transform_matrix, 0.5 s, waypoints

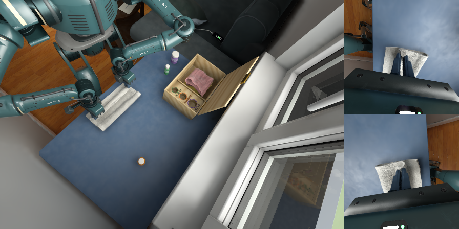R 341 -228 779, 12 -19 -98, -97 -23 -7, 3. L 291 -1 782, 12 3 -99, 97 21 13, 7. Base. Camera 693 -198 1576, -15 33 -93, 64 75 17
right matrix: 0.211 -0.971 0.115 0.341 -0.955 -0.230 -0.187 -0.228 0.208 -0.071 -0.976 0.779; gripper: 0.003
left matrix: -0.214 0.969 0.125 0.291 0.977 0.212 0.030 -0.001 0.003 0.129 -0.992 0.782; gripper: 0.007
base: 0.000 0.000 0.000

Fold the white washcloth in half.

right matrix: 0.205 -0.973 0.107 0.337 -0.958 -0.222 -0.183 -0.229 0.202 -0.065 -0.977 0.769
left matrix: -0.214 0.969 0.126 0.286 0.977 0.212 0.030 -0.001 0.002 0.129 -0.992 0.770; gripper: 0.006
